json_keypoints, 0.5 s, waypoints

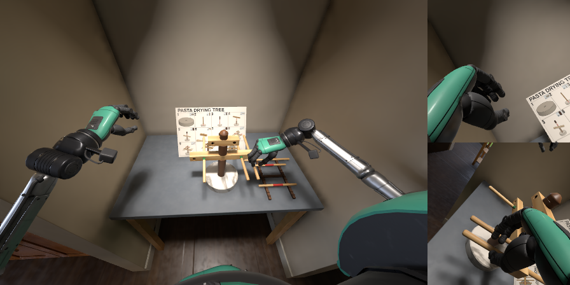R 420 -297 210, 7 24 -97, 19 95 24, 19, tips 15 30 124, 24 63 125, 6 64 125, -10 40 64, -21 39 58. L 547 134 402, 68 -39 -63, -60 19 -77, 20, tips 15 -30 125, 21 -64 125, 4 -64 125, -12 -65 122, -28 -67 109. Base. Head -15 40. Camera 93 -21 671, 72 -19 -67, -25 -97 1
{"right": {"points": [412.0, -325.2, 326.1, 416.4, -315.3, 205.0, 423.6, -278.6, 214.4], "thumb": [14.6, 29.9, 124.1], "index": [23.6, 63.5, 125.0], "middle": [5.9, 63.5, 125.2], "ring": [-9.6, 40.4, 64.4], "little": [-21.5, 38.9, 58.3]}, "left": {"points": [466.1, 180.6, 477.0, 535.3, 137.9, 386.5, 559.3, 130.3, 417.1], "thumb": [14.6, -29.6, 124.6], "index": [21.0, -64.1, 125.4], "middle": [4.1, -64.1, 125.3], "ring": [-12.4, -64.8, 121.7], "little": [-27.6, -67.1, 109.4]}, "base": [0.0, 0.0, 0.000], "head": [-0.256, 0.706]}

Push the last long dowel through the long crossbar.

{"right": {"points": [413.0, -329.2, 334.0, 417.0, -318.9, 213.0, 424.6, -282.8, 222.3], "thumb": [14.7, 30.0, 124.2], "index": [23.5, 63.5, 124.9], "middle": [5.8, 62.6, 125.1], "ring": [-9.7, 40.5, 65.8], "little": [-21.3, 39.3, 59.4]}, "left": {"points": [466.3, 180.7, 476.9, 535.4, 138.1, 386.3, 559.5, 130.4, 417.1], "thumb": [14.7, -28.8, 124.9], "index": [20.9, -64.7, 125.8], "middle": [4.1, -64.2, 125.4], "little": [-27.5, -67.6, 109.4]}}
